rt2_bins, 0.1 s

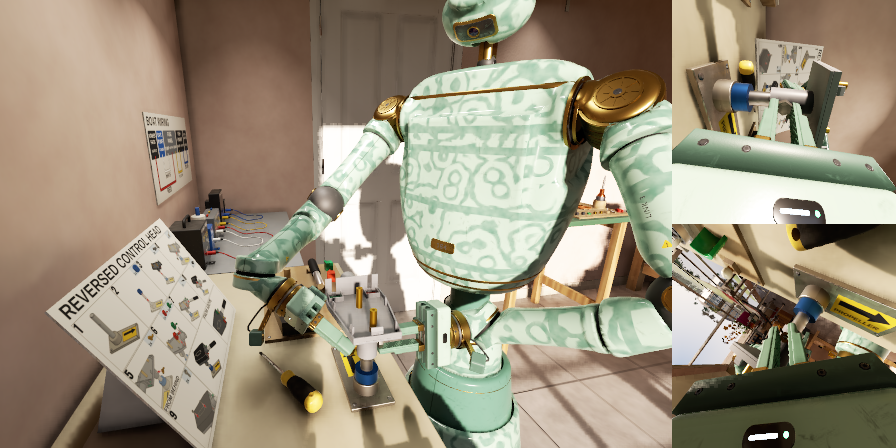R 447 21 91, -42 73 -54, -31 -67 -67, 12. L 384 50 91, 90 -43 -1, -6 -14 99, 18. Base. Camera 764 396 455, -60 -75 -28, -78 62 -1

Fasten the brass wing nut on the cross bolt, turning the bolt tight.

0 128 128 128 128 128 128 254 128 128 128 167 110 126 255 128 128 128
